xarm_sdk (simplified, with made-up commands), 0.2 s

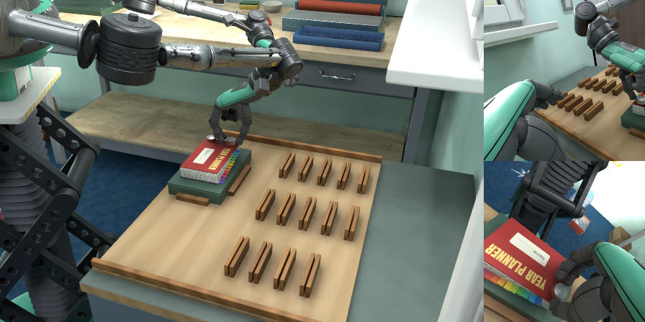R 472 -51 86, -4 2 -100, -93 36 4, 25, tips 15 27 125, 24 67 125, 6 67 126, -10 41 66, -22 39 59. L 573 129 136, -14 -61 -78, -55 71 -45, 96, tips 15 12 123, 21 -106 124, 4 -106 125, -13 -107 122, -28 -104 102. Base. Camera 446 -974 580, 5 86 -52, 100 -6 0
right.set_servo_cartesian([472.0, -51.4, 86.1, 177.5, 0.2, -111.2])
right.set_gripper_position(220)
right.move_thumb(15.3, 27.1, 124.6)
right.move_index(24.2, 67.0, 125.3)
right.move_middle(6.1, 66.8, 125.7)
right.move_ring(-9.7, 40.7, 65.8)
right.move_little(-21.7, 39.1, 59.1)
left.set_servo_cartesian([573.4, 129.2, 136.4, -150.0, -25.6, -156.3])
left.set_gripper_position(850)
left.move_thumb(15.1, 12.0, 123.1)
left.move_index(21.1, -105.7, 124.2)
left.move_middle(4.0, -106.2, 125.3)
left.move_ring(-12.5, -106.9, 121.6)
left.move_little(-28.1, -104.4, 102.2)
base.move(0.0, 0.0, 0.0)

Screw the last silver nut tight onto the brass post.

right.set_servo_cartesian([473.6, -52.8, 86.2, 178.0, 0.0, -108.7])
right.set_gripper_position(218)
right.move_thumb(15.0, 26.3, 124.6)
right.move_index(24.2, 66.4, 125.3)
right.move_middle(6.1, 65.9, 125.6)
right.move_ring(-9.7, 40.7, 66.0)
right.move_little(-21.4, 39.5, 58.7)
left.set_servo_cartesian([573.2, 128.6, 136.7, -150.0, -25.6, -156.3])
